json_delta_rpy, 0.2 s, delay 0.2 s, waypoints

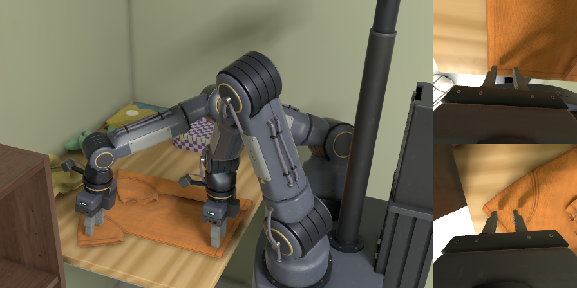R 566 192 33, 15 0 -99, 0 -100 0, 34. L 265 112 33, 0 0 -100, 0 -100 0, 34. Base. Camera -86 1117 866, 30 -83 -48, -93 -36 3

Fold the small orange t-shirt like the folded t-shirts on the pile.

{"right": {"position": {"x": -0.6, "y": 16.1, "z": -3.3}, "rotation": {"roll": 0.1, "pitch": -1.4, "yaw": 0.0}}, "left": {"position": {"x": -0.1, "y": 15.1, "z": -3.5}, "rotation": {"roll": 0.1, "pitch": -0.1, "yaw": 0.0}}, "base": {"forward": 0.0, "left": 0.1, "turn_left": 0.0}}
